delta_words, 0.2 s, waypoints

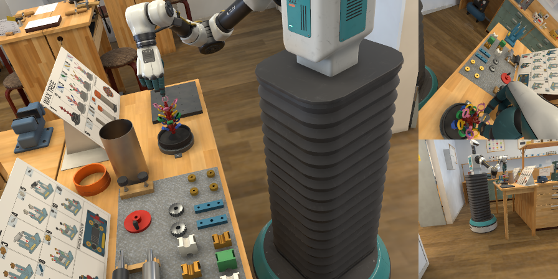R -244 593 1056, -3 99 15, 12 16 -98, 7, tips 15 30 125, 15 62 125, 6 44 69, -10 41 61, -21 40 55. Base. Camera 1657, -10 60 79, 99 16 0

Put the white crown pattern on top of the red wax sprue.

R right 0 close 7t501505499i500496499m500500500r500500500l500500500 B500500500
